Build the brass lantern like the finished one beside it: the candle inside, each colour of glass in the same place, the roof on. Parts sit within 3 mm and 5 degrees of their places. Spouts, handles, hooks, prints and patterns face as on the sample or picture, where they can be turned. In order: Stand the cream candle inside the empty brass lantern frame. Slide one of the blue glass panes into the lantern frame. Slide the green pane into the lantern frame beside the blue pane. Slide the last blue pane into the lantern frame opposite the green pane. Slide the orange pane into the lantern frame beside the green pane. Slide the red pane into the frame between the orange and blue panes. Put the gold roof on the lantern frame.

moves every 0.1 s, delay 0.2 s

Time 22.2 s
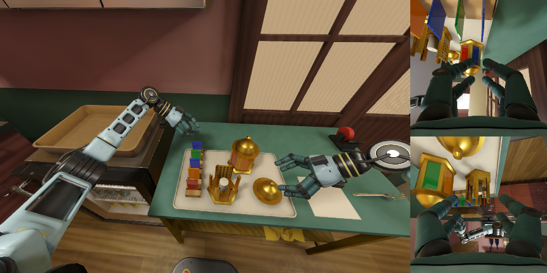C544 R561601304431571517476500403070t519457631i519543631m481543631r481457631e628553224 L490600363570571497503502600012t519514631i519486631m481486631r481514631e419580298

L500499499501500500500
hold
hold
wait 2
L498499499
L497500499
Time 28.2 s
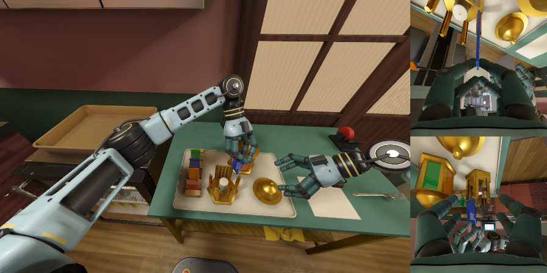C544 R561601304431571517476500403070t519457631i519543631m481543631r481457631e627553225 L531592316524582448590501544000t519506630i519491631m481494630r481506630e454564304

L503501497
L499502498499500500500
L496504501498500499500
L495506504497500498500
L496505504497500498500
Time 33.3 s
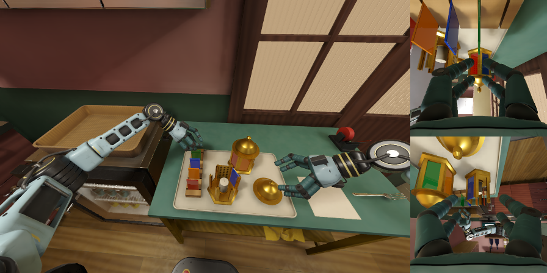C544 R561601305431571517476500403070t519457631i519543631m481543631r481457631e628553225 L491612351571571497504500600014t519515631i519485631m481485631r481514631e407581291

hold
hold
L500503499
L500508499
L500514499
L500518499t500496500i500504500m500504500r500496500
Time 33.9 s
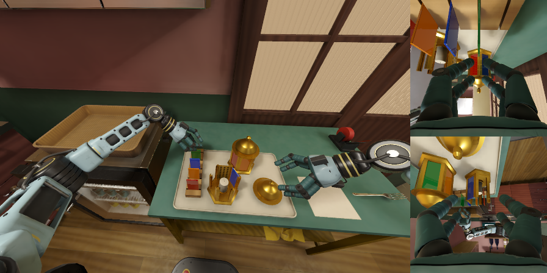C544 R561601305431571517476500403070t519457631i519543631m481543631r481457631e628553225 L491614351571571497504500600014t519515631i519485631m481485631r481514631e407581291

L499516499
L499512498t500496500i500504500m500504500r500496500
Lt500496500i500504500m500504500r500495500
Lt500496500i500504500m500504500
L499500499t500496500i500504500m500504500r500495500
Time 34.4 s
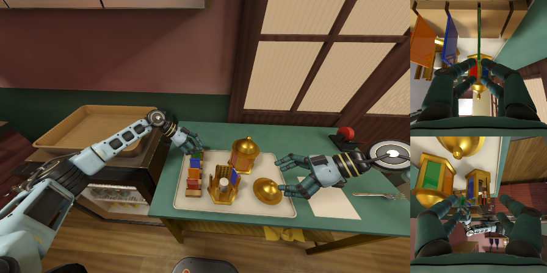C544 R561601305431571517476500403070t519457631i519543631m481543631r481457631e628553225 L491620351571571497504500600005t519510631i519489631m481489631r481510631e407583290

Li500502500m500505500r500496500
Lt500499499i500503499m500502499r500498499
L500499499t500495497i500509496m500507496r500493496
L500493499t500491496i500515493m500513493r500487493
L500485499t500490495i500516492m500515492r500485492
L499473499m500514493
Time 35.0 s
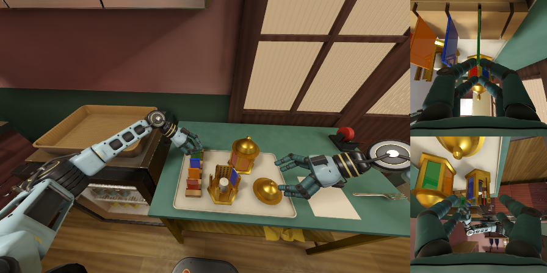C544 R561601305431571517476500403070t519457631i519543631m481543631r481457631e628553225 L491619351570571497504500600000t519507630i519492631m481494630r481505630e407583290

L499462499500499500500
L499451499500493501500t500491496
L500444499499486502500
L501443498499481502500
L504447496499480502500
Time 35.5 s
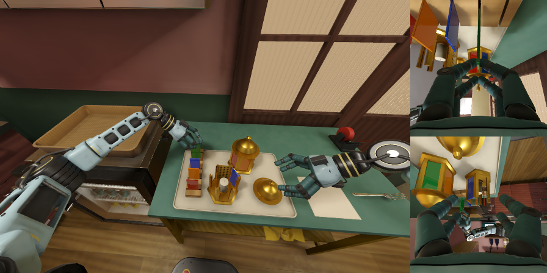C544 R561601304431571517476500403070t519457631i519543631m481543631r481457631e628553224 L491606351570571500499500600000t519507630i519492631m481494630r481505630e405577291

L510459489499481502500
L519472480498481502500
L528485471498480502500
L534493464498479502500
L537498460498478503500
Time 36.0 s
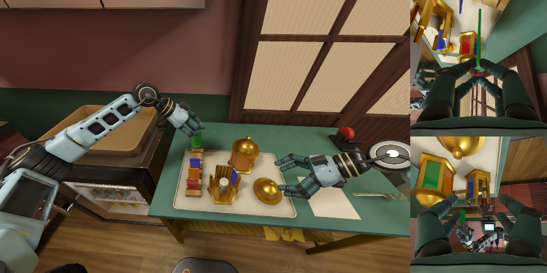C544 R561601305431571516476500403070t519457631i519543631m481543631r481457631e628553225 L495587348564574519470501595000t519507630i519492631m481494630r481505630e402570292

L539499459498477503500e525499516
L539499459498477503500e536498520
L539499459498477502500e544497521
L538499459498477502500e552493521
L537499460499478502500e558490519
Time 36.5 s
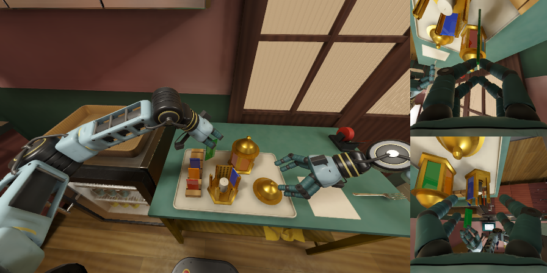C544 R561601305431571517476500403070t519457631i519543631m481543631r481457631e628553225 L513587330549578538438501578000t519507630i519492631m481494630r481505630e414568299

L532499464499480502500
L527499470499484502500
L523502474499488501500
L519505478499492501500
L513508483
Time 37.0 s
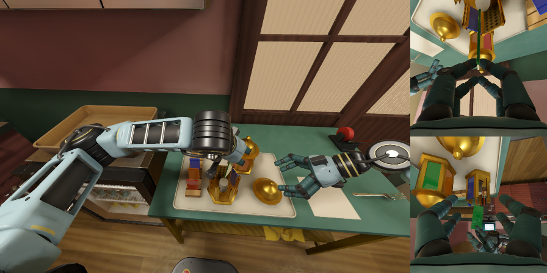C544 R561601305431571517476500403070t519457631i519543631m481543631r481457631e627553225 L526587317536580548420500560000t519507630i519492631m481494630r481505630e436565306

L507509490
L503507494
hold
hold
hold
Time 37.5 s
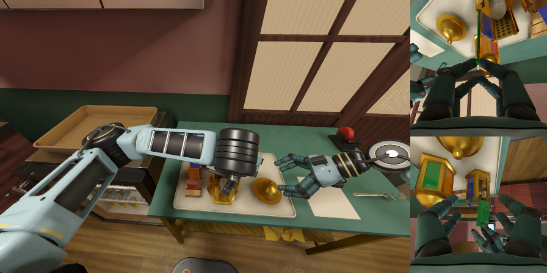C544 R561601305431571517476500403070t519457631i519543631m481543631r481457631e627553225 L531590312532581549417500555000t519507630i519492631m481494630r481505630e442565306

L499503500500501499500
L500506501500502498500
L502506504
L503503507
L502500508
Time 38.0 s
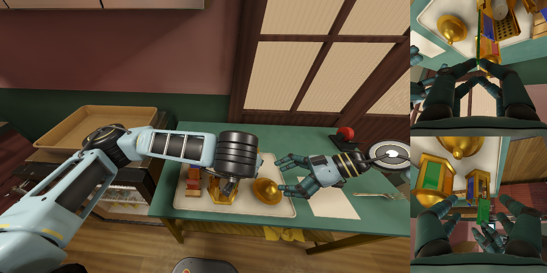C544 R561601305431571517476500403070t519457631i519543631m481543631r481457631e627553225 L531592312534580549417501556000t519507630i519492631m481494630r481505630e441567305

L499500507
L499501504
L499502500
L498504496502500498500
L496506493503500497500
